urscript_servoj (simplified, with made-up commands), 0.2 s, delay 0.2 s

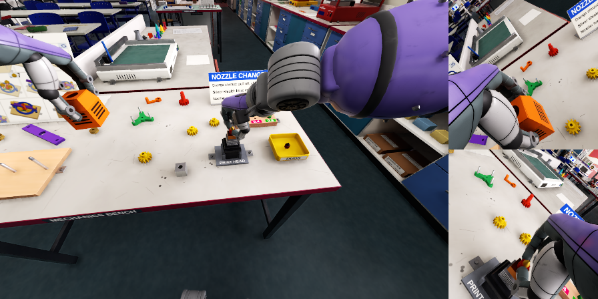R joints 143 32 -109 118 -118 50 -116, 509 25 95, 7 5 -100, 80 60 9, 4, tips 18 32 106, 18 59 107, 6 44 73, -10 40 65. L joints 140 85 -75 133 79 -93 58, 427 320 207, 0 0 -100, -97 -24 0, 45, tips 16 -18 125, 24 -78 126, 6 -78 125, -10 -44 55. Torso joints 303. Camera 196 9 378, 66 8 -75, 12 -99 0
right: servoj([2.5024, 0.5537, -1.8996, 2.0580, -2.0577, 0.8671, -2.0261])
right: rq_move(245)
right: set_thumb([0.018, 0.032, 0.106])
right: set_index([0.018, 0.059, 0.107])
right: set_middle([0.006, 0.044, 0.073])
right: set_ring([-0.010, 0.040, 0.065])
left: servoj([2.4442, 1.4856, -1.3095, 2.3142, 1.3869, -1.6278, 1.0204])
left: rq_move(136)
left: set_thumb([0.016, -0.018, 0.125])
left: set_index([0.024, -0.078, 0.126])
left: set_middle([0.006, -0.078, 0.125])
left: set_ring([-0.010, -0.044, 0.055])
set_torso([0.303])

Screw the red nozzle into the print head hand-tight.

right: servoj([2.5119, 0.3675, -1.8721, 2.0610, -2.1181, 1.3266, -1.3935])
right: rq_move(255)
right: set_thumb([0.019, 0.041, 0.102])
right: set_index([0.020, 0.051, 0.103])
right: set_middle([0.006, 0.044, 0.069])
right: set_ring([-0.010, 0.040, 0.061])
left: servoj([2.4457, 1.4846, -1.3083, 2.3112, 1.3884, -1.6289, 1.0182])
left: rq_move(177)
left: set_thumb([0.017, -0.038, 0.121])
left: set_index([0.023, -0.068, 0.124])
left: set_middle([0.006, -0.070, 0.123])
set_torso([0.302])
